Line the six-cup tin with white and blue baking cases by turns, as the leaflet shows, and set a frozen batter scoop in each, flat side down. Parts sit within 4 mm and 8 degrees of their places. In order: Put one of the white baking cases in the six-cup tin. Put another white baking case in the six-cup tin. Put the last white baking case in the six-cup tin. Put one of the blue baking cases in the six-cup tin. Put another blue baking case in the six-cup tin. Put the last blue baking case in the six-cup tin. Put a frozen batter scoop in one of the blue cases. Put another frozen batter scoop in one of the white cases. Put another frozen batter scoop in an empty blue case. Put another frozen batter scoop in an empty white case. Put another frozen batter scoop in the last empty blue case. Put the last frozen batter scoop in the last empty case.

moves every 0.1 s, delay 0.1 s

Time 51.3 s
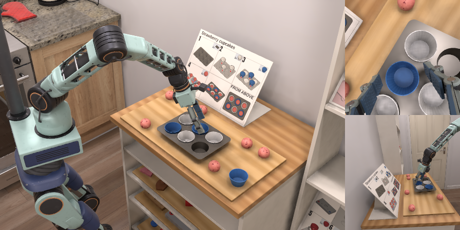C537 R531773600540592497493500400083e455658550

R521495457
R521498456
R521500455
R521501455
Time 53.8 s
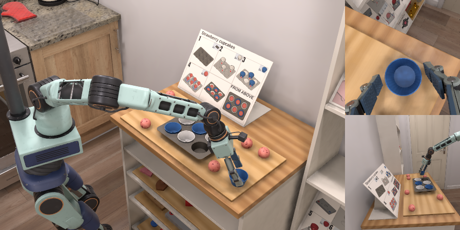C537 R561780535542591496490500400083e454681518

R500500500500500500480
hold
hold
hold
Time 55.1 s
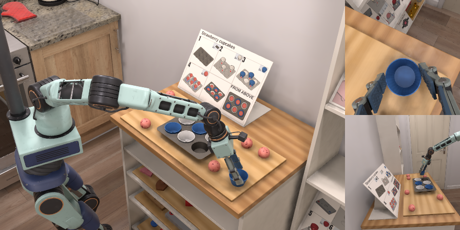C537 R561780535542591496490500400066e454681519

R491464509500499500500
R483467520
R475479530500499501500e484475506
R469492538500498501500
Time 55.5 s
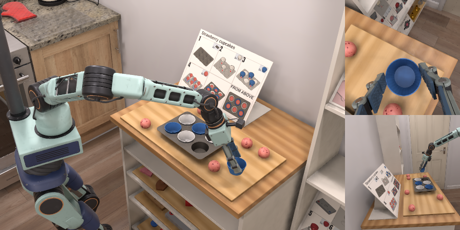C537 R557766539543590496491500400065e449671520

R467500539
R466500541501498500500
R466501540501498501500
R467502539e492482516
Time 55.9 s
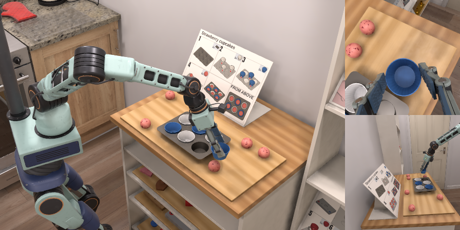C537 R543764556543590497493500400065e443660526

R471503535500498501500
R476506529
R484508520
R491508511
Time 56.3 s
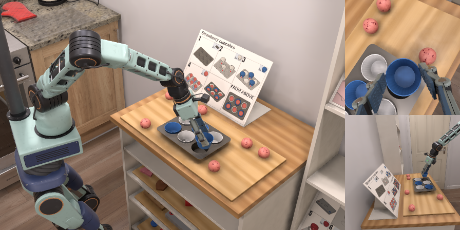C537 R530765572542591498496500400065e440653534

R496505504
hold
R500500500
hold
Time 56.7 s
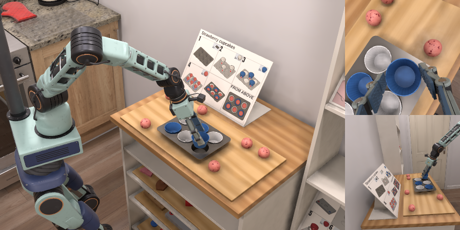C537 R528768574542591498496500400065e441652536

R500503500
R501516500
R501528500
R501526501e514512499
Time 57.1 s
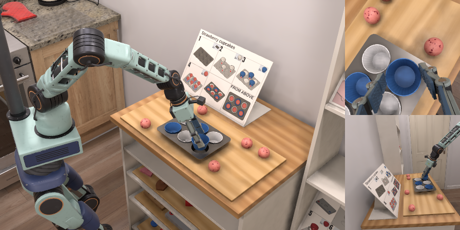C537 R528772574542591498496500400065e442653536

R499517501
R499509499
R500504500500499500510
hold
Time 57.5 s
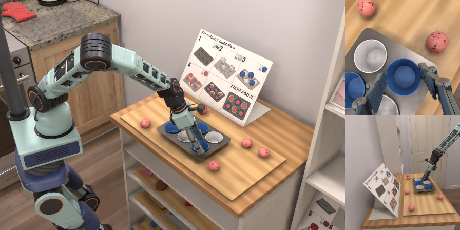C537 R528779575542591498496500400066e447657536

hold
R500501499
hold
hold
R501490499500502500490
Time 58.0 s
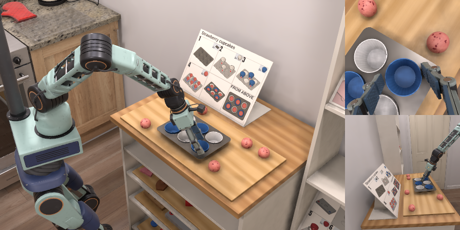C537 R528779575542591499497500400075e447657536

R503480496500504500490
R510477485500508501484
R517483472500512501500
R522491466501513501500
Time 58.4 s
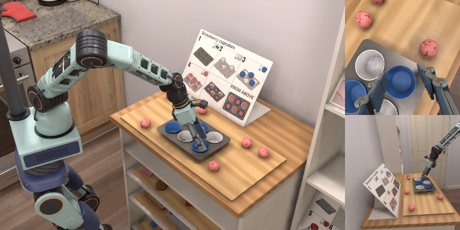C537 R531771570541591495487500401059e444655536

R522498466500513501500e507512490
R520503469500511501500
R516505475500509500500
R510506484500507500500
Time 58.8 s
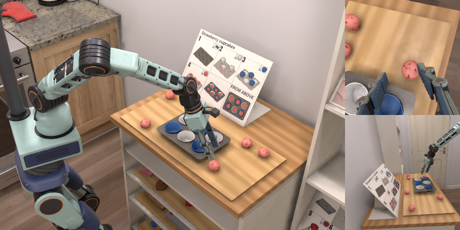C537 R540771556538592489470500405059e446659532

R505506492499504500500
R502505497
R501501500500501499500
R500499500
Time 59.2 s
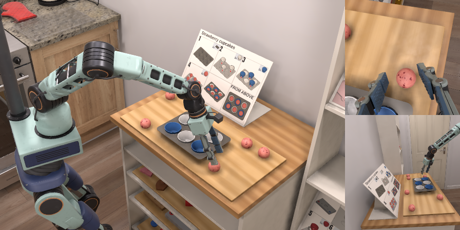C537 R542773553537592486465500406059e449662532

hold
R500502500
R500512500
R500522499
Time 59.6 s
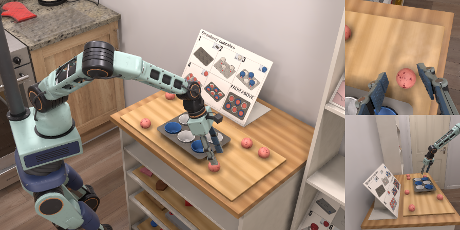C537 R542774552538592486464500407059e449661532

R500521498
R500513499
hold
hold
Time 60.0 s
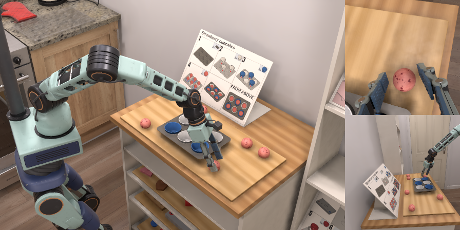C537 R542781552538592486465500406059e452665532

hold
R499500500500500500479
hold
R500500500
hold
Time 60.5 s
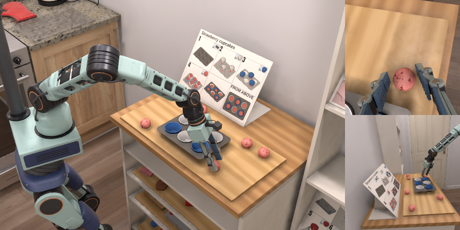C537 R542781552538592486465500406047e452664532

hold
hold
R500500500500500500497
R500500500500500500497
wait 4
R500488500
R499475501500499500500e489490497
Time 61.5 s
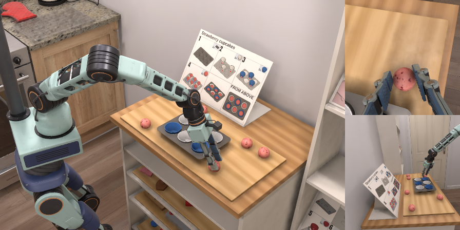C537 R542781552537592486465500406041e452664532

R495466509500497500500e485485499
R489467519500494500500e483482504
R483477532500492500500e486482509
R479492538500493500500e493486512
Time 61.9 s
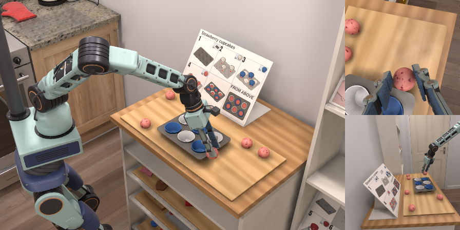C537 R539767558539591488471500404041e446658533

R481501537500494500500
R484505530500495501500
R488507520500496501500
R494508510500497500500
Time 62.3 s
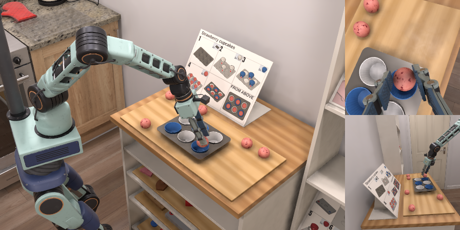C537 R531768573539592491479500402041e444653538

R498505504
hold
hold
R500509500
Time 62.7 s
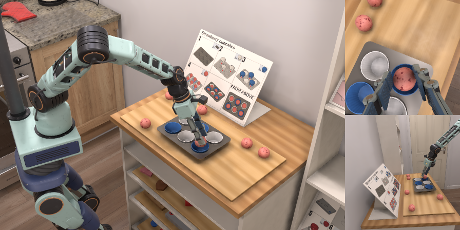C537 R530769574540592492481500402041e445653539

R500517500
R500516500
R500510500
R500505499
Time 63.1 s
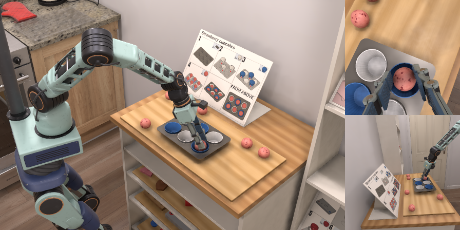C537 R530775574539592492481500402041e447655540

R500502500500500500518
hold
R500500500
hold
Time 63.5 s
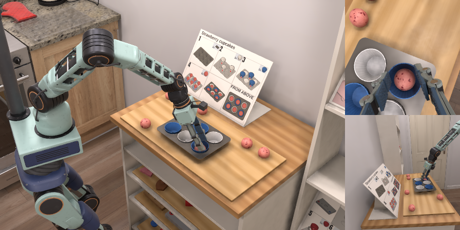C537 R530776574540592492481500402055e448656540

hold
hold
R506489500500499500500
R515480500500497500500e496501492
R532483499500493499500e506513488
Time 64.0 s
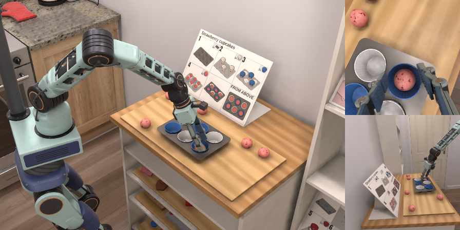C537 R531774574540592492481500402059e448655540

R547493498500491498500e519525488
R554499498500490498500
R555500498500490498500
R554500498500490497500
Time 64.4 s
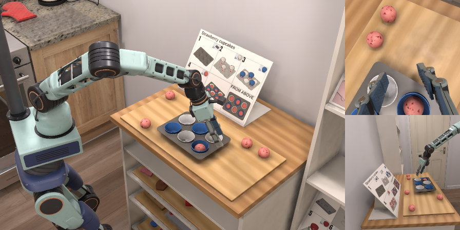C537 R549770573541591498494500400059e454665535

R555500499500490497500
R555500499500490497500
R554501499500490497500
R549502498500491497500
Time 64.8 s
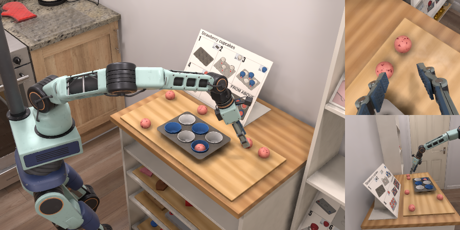C537 R572770572543590504509501400059e466681535

R541504499500492497500
R529506500500494497500
R517507500
R508504500499499498500
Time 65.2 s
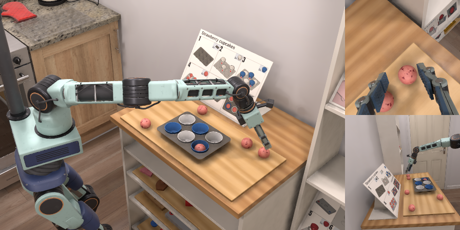C537 R590772572544589511521501402059e475697543

hold
hold
hold
R499513499e501509496
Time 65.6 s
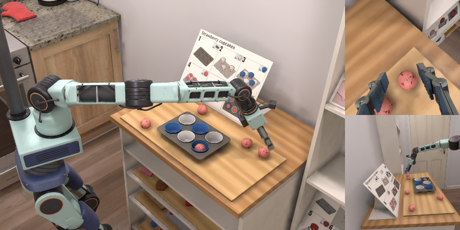C537 R592773572545589510522500402059e476699544

R499524498
R500522498
R500511499
R499505500
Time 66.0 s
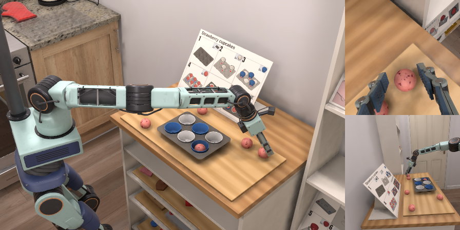C537 R592780571545588510522500402059e476703543

hold
hold
R500499500500500500480
hold
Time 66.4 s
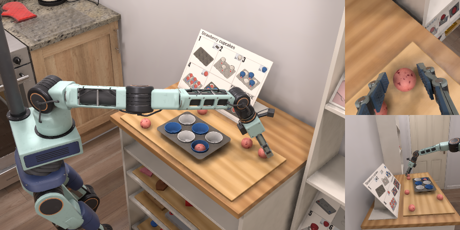C537 R592781571546588510522500402059e476703543

hold
hold
hold
R500500500500500500495
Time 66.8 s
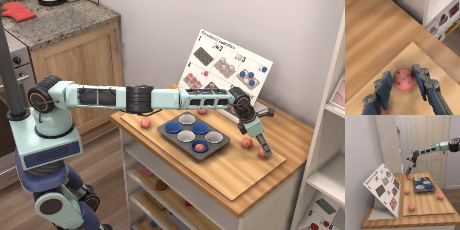C537 R592781571546588510522500402042e476703543

hold
hold
R500487500
R498473500
